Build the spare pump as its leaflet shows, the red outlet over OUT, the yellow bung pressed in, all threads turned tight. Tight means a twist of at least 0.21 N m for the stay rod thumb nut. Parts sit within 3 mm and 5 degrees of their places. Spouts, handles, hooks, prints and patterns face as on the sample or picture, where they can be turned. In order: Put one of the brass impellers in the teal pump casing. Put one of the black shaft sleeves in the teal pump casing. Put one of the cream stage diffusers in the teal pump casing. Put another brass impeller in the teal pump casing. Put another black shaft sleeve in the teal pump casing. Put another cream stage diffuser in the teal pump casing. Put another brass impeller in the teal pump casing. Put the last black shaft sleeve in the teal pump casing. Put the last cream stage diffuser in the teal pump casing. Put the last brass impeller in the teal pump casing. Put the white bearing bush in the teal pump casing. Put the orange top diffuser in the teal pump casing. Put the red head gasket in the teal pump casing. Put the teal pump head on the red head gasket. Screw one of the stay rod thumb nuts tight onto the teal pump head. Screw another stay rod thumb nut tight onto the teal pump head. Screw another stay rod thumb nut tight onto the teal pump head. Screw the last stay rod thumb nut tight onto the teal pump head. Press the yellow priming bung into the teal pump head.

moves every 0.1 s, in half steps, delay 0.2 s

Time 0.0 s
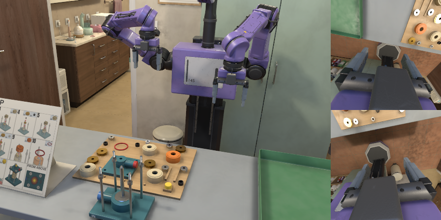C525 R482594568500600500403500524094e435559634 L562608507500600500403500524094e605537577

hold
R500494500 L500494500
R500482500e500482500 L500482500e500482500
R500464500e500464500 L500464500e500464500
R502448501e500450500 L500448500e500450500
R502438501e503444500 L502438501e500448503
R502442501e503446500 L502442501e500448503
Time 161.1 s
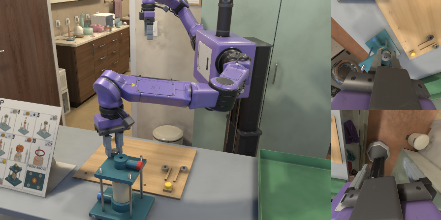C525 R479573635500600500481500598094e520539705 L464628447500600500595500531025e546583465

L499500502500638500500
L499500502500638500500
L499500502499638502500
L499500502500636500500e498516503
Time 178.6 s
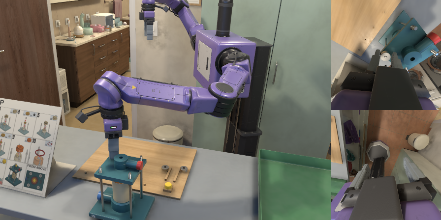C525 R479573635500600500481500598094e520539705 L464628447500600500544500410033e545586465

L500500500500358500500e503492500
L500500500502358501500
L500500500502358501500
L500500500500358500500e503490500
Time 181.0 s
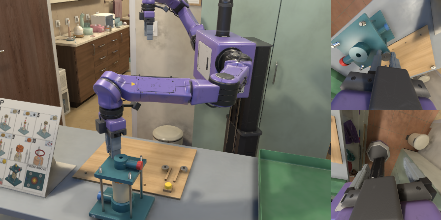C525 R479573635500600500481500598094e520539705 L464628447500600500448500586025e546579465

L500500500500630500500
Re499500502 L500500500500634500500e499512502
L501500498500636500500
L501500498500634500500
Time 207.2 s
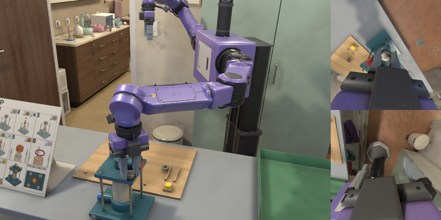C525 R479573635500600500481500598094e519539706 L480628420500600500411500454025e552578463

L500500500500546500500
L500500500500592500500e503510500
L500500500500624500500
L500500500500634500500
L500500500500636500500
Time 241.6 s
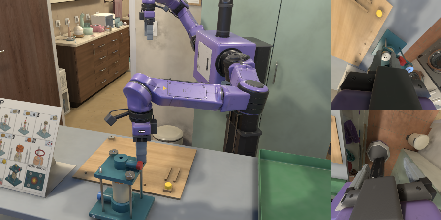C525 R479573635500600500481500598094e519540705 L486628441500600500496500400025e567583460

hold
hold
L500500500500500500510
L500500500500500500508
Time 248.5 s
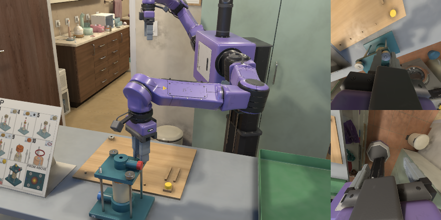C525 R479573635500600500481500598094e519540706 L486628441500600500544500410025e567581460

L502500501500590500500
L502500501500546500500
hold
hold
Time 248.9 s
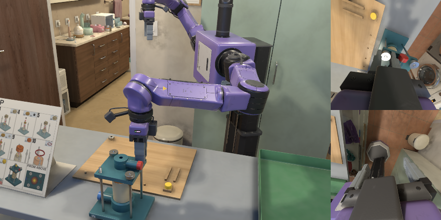C525 R479573635500600500481500598094e519540706 L486628441500600500486500401025e567582460

hold
L502500501500500500510
L502500501500500500508
hold
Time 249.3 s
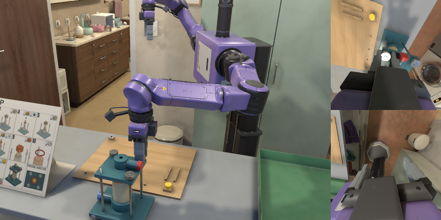C525 R479573635500600500481500598094e519540706 L486628441500600500484500401033e567582460

hold
L498500499500492500500
L498500499500452500500
L500500500500408500500
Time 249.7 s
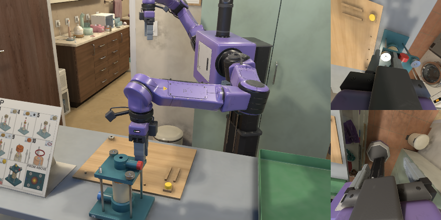C525 R479573635500600500481500598094e519540706 L486628441500600500485500401033e567582460

L502500501500376500500
L500498500500366500500
L500498500500362500500
L500500500500362500500
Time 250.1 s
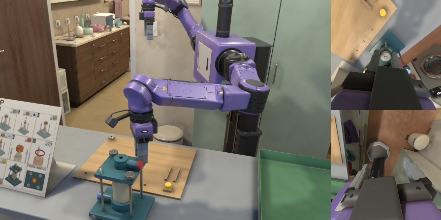C525 R479573635500600500481500598094e519540706 L486628441500600500548500412033e567582460

L500500500500362500500
L500500500500362500500e500502500
L500500500500362500500
L500500500500362500500
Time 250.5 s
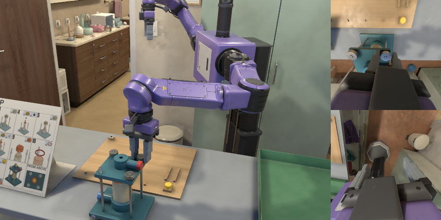C525 R479573635500600500481500598094e519540706 L486628441500600500597500478033e567581460

L500498500500362500500
L500500500500362500500
L502500501500364500500
L500500500500364500500
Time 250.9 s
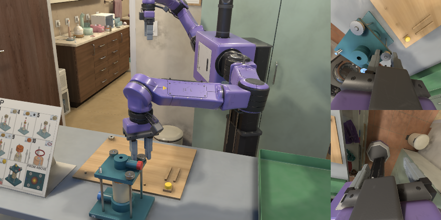C525 R479573635500600500481500598094e519541705 L486628441500600500581500558033e567581460

L500500500500362500500
Re499500502 L500500500500362500500e500504500
L500500500500362500500
L500500500500362500500
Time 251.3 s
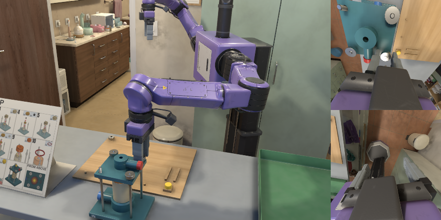C525 R479573635500600500481500598094e519541705 L486628441500600500511500599033e567580460

L500500500500362500500
L500498500502362501500
L502500501502362501500
L500500500500362500500
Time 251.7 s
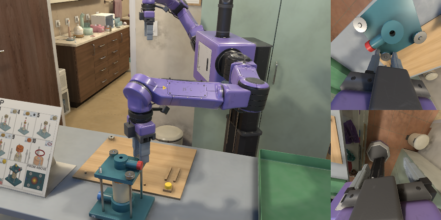C525 R479573635500600500481500598094e519541705 L486628441500600500433500574033e567580460

L500500500500364500500
L500500500500364500500
L500498500500362500500e501502498
L502500501500370500500
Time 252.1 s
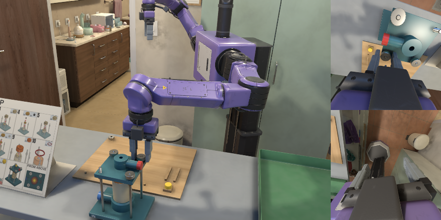C525 R479573635500600500481500598094e519541705 L486628441500600500400500499033e568579460

L500500500500408500500
hold
hold
hold
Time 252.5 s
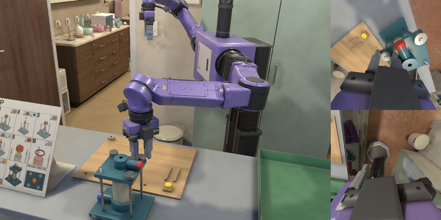C525 R479573635500600500481500598094e519541705 L486628441500600500419500442033e568580460

hold
L500500503500500500467
hold
L500500500
hold
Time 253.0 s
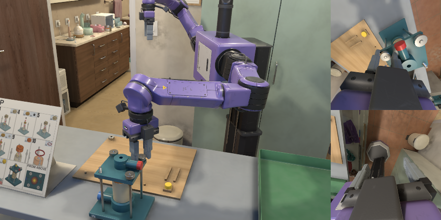C525 R479573635500600500481500598094e519541705 L486628441500600500419500441025e568580460

L500500500500508500500
L500500500500548500500
L500500500500592500500
L500500500500624500500
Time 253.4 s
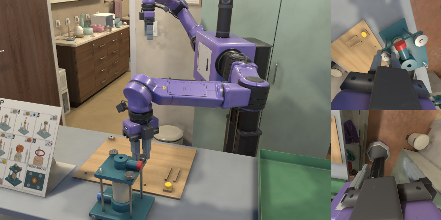C525 R479573635500600500481500598094e519541705 L486628441500600500415500448025e568580460

L500500500500634500500
L500500500500636500500
L500500500500638500500
Re499500502 L500500500500638500500e500508500
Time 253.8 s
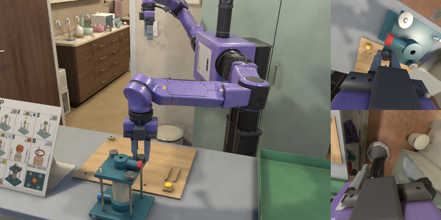C525 R479573635500600500481500598094e519541705 L486628441500600500403500523025e568580460

L500500500500638500500
L500500500500638500500
L500500500500638500500
L500500500500638500500
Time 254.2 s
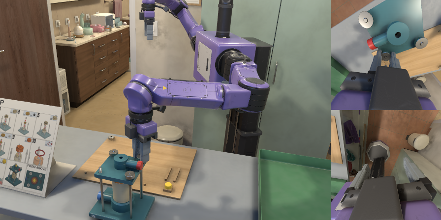C525 R479573635500600500481500598094e518541705 L486628441500600500453500588025e568580460

L500500500500638500500
L500500500500638500500
L499500502499638502500
L499500502499636502500
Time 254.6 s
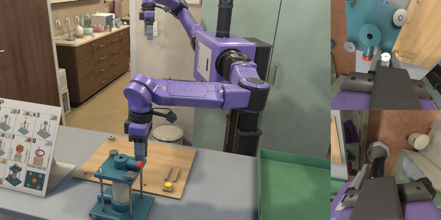C525 R479573635500600500481500598094e518541705 L486628441500600500535500594025e567580460

Re499500502 L499500502500636500500e500508500
Re504494501 L499500502500638500500
L499500502500638500500
L500500500499638502500
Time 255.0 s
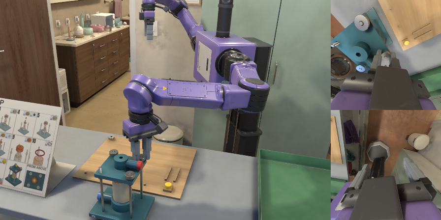C525 R479573634500600500481500598094e518541706 L486628441500600500593500536025e567581460

L502500501499638502500
L502500501500638500500
L502500501500638500500
L500500503500638500500
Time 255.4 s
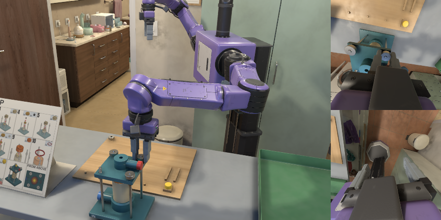C525 R479573635500600500481500598094e519540705 L486628441500600500589500454025e567581460

Re500500500 L500500503500638500500e500508500
L502500501500638500500
L502500501500630500500
L502500501500592500500
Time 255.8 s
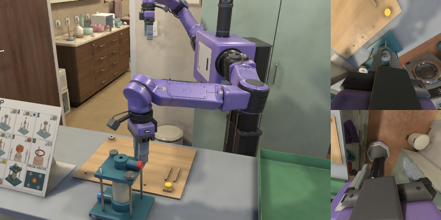C525 R479573635500600500481500598094e519540705 L486628441500600500524500403025e567582460

hold
hold
hold
hold
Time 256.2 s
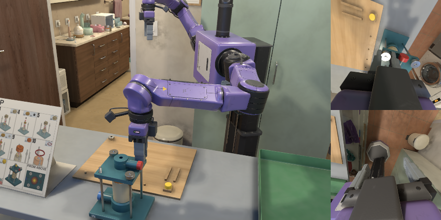C525 R479573635500600500481500598094e519540705 L486628441500600500484500401025e567582460

L502498501500500500510
L502498501500500500508
hold
L500500500
L498500499500492500500
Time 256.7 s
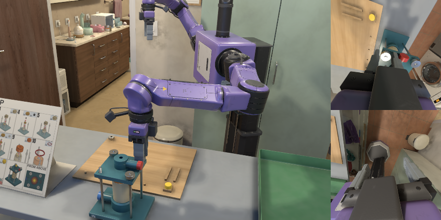C525 R479573635500600500481500598094e519540705 L486628441500600500484500401033e567582460

L498500499500452500500
L500500500500406500500
L502500501500374500500
L502500501500364500500
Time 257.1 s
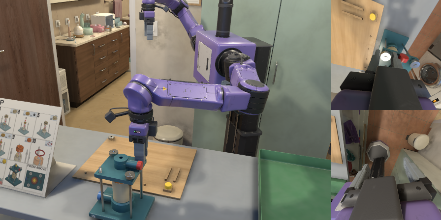C525 R479573635500600500481500598094e519540705 L486628441500600500500500400033e567582460

L500500500500362500500
L500500500500360500500
L500500500500360500500e500502500
L500498500499360502500
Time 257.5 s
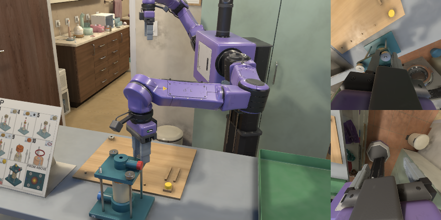C525 R479573635500600500481500598094e519540705 L486628441500600500573500432033e567581460

L500500500500360500500
L500498500500360500500
L500500500500360500500
L500500500500362500500
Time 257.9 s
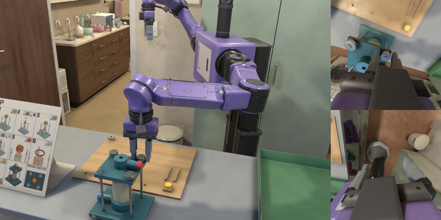C525 R479573635500600500481500598094e519540705 L486628441500600500599500511033e568581460

L500500500500362500500
L500500500502360501500
Re499500502 L500500500500360500500e500504500
L500500500500360500500
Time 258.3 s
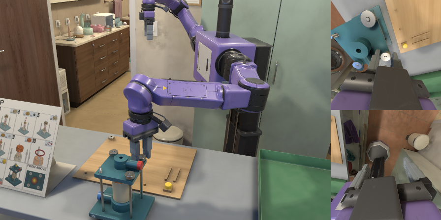C525 R479573635500600500481500598094e519540705 L486628441500600500557500582033e568580460

L502500501500360500500
L500500500502360501500
L500498500502360501500
L500500500500362500500
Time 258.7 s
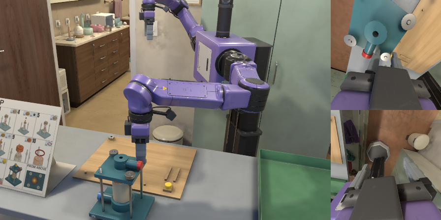C525 R479573635500600500481500598094e519540705 L486628441500600500474500597033e568580460

L500500500500362500500
L500500500500368500500
L500500500500408500500
L500498500500454500500
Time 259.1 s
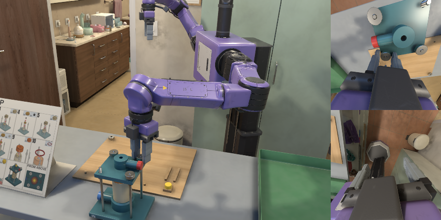C525 R479573635500600500481500598094e519540705 L486628441500600500411500545033e568580460

L502500501500486500500
hold
hold
L500500500500500500467
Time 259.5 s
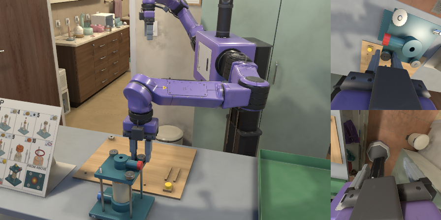C525 R479573635500600500481500598094e519540705 L486628441500600500401500515033e568579460

hold
hold
hold
L500500500500508500500
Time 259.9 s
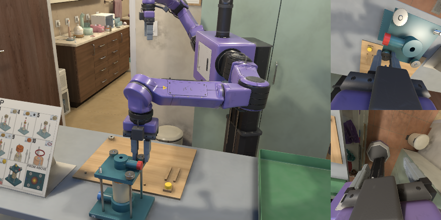C525 R479573635500600500481500598094e519540705 L486628441500600500401500515025e568579460

L500500500500546500500
L500500500500588500500
L500500500500618500500
L500500500500630500500
L500500500500632500500
